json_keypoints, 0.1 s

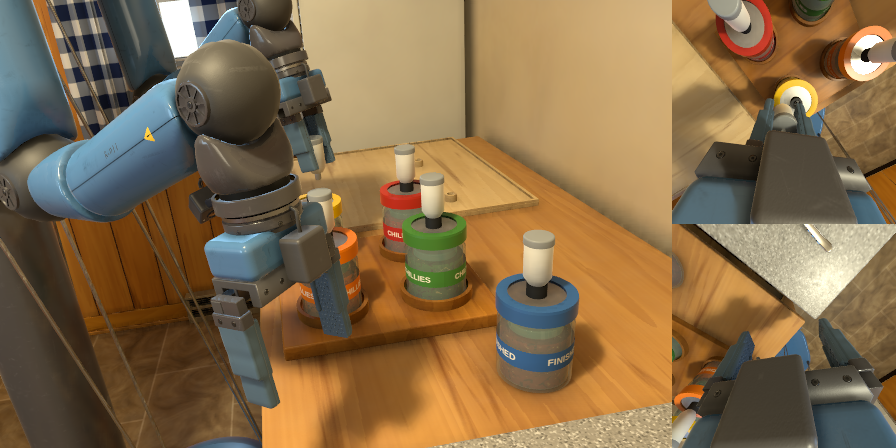R 370 -431 125, 11 -8 -99, -60 -80 0, 94. L 392 -35 179, 21 -16 -97, -63 -78 -1, 29. Base. Camera 416 -826 410, -1 92 -39, 99 -4 -10
{"right": {"points": [356.9, -420.5, 243.6, 404.6, -385.0, 124.8, 336.3, -476.3, 124.8]}, "left": {"points": [366.9, -15.7, 294.7, 376.6, -53.9, 178.8, 407.3, -15.6, 179.1]}, "base": [0.0, 0.0, 0.000]}

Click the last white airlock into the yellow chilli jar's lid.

{"right": {"points": [356.8, -420.3, 243.7, 404.6, -384.8, 124.9, 336.3, -476.1, 124.9]}, "left": {"points": [360.0, -36.9, 288.5, 371.2, -71.5, 172.5, 396.6, -43.0, 172.8]}, "base": [0.0, 0.1, 0.000]}
